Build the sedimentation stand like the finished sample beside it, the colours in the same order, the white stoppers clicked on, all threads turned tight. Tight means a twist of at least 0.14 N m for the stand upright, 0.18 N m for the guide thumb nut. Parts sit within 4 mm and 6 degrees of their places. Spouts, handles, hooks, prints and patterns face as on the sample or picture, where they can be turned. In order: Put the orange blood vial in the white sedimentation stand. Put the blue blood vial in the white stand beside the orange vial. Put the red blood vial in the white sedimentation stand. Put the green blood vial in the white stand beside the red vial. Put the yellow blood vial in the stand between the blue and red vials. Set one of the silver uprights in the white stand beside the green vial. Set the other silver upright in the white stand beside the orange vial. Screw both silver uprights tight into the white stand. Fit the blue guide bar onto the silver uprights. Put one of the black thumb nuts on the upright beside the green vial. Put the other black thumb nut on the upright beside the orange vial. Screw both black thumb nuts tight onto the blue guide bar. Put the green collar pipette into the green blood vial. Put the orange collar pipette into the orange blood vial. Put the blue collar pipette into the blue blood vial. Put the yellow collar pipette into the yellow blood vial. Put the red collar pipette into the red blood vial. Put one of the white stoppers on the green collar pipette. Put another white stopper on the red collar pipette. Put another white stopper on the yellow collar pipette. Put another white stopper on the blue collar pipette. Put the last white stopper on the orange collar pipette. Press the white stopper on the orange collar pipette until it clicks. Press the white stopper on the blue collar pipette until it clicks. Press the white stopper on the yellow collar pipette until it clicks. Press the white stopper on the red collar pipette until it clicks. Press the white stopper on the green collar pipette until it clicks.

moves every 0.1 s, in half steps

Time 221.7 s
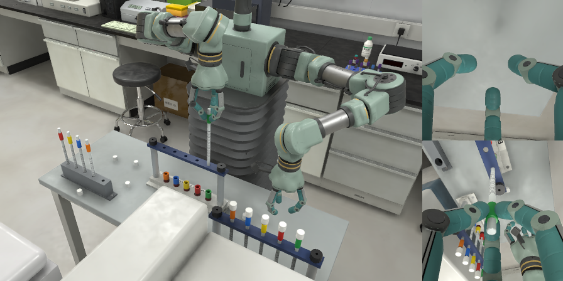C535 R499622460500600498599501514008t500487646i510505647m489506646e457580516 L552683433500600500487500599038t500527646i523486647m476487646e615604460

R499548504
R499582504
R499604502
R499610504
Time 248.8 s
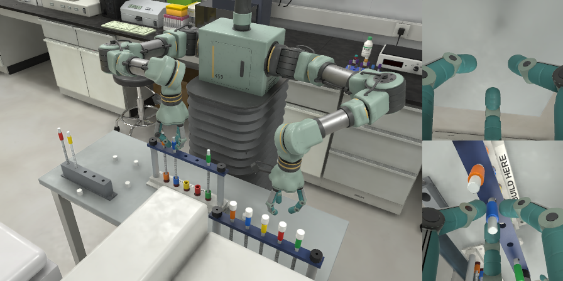C535 R473657476501600503599499515018t500483646i515508646m486508646e424607525 L552683433500600500487500599038t500527646i523486647m476487646e615603460

Rm497502500
hold
R501494504
R501476504
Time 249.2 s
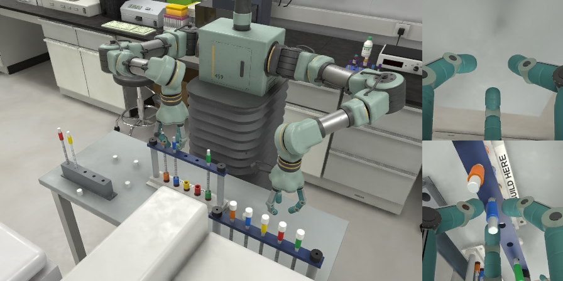C535 R473657476501600503599499515023t500481646i517510646m483510646e424607525 L552683433500600500487500599038t500527646i523486647m476487646e615603460

R499452504t500499500
R495414504
R487384504
R469368509
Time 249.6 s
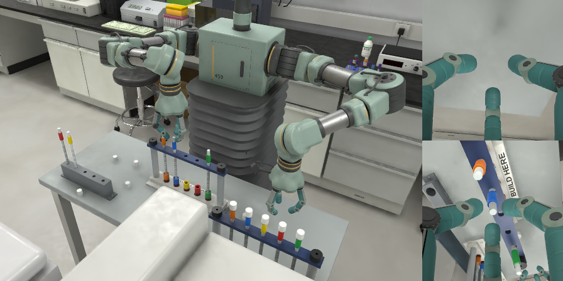C535 R472647476501600503599499515024t500480646i517510646m483510646e424599525 L552683433500600500487500599038t500527646i523486647m476487646e615603460

R445368512498500501500
R414390519
R388416522
R367448524
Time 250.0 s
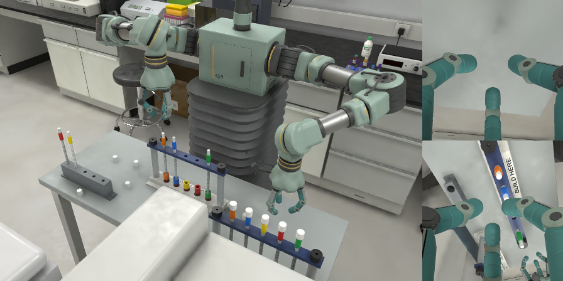C535 R461629478500600502599499515024t500480646i517510646m483510646e421586533 L552683433500600500487500599038t500527646i523486647m476487646e615603460

R357472525
R352496527498500501500e444504564
R352512527e445518560
R354526528
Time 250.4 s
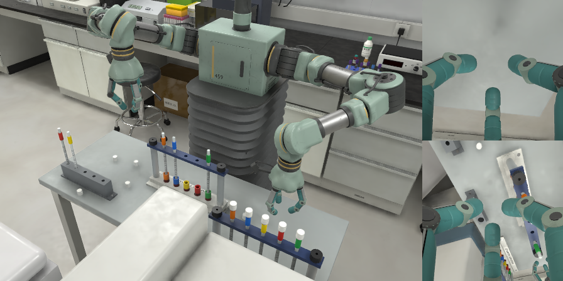C535 R442626480501600501599499515024t500480646i517510646m483510646e412584544 L552683433500600500487500599038t500527646i523486647m476487646e615604460

R356536528
R358544527
R358552527498500501500
R360556526
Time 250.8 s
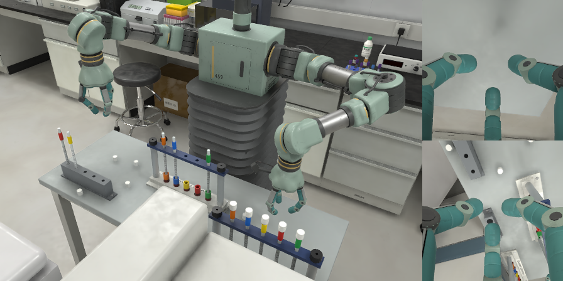C535 R416633484501600501599499515024t500480646i517510646m483510646e405589552 L552683433500600500487500599038t500527646i523486647m476487646e615604460

R364562525
R367568524499500502500
R376572524
R400564521
